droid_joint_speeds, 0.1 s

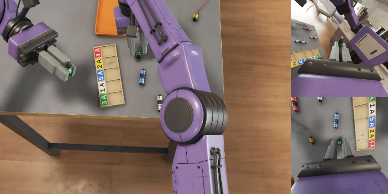R joints 107 9 46 35 0 -123 56, 621 -197 38, -28 -2 -96, -6 100 0, 21. L joints 98 7 67 41 60 -131 152, 513 -35 158, -71 -69 -12, -67 62 41, 11. Torso joints 576. Camera 200 -170 769, 36 -4 -93, -11 -99 0

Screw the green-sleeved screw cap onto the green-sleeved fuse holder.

[-0.07, -0.01, -0.03, -0.01, -0.06, 0.12, -0.08, 0.77, 0.00, 0.00, 0.00, -0.01, 0.00, -0.01, 0.01, 1.00, 0.000]
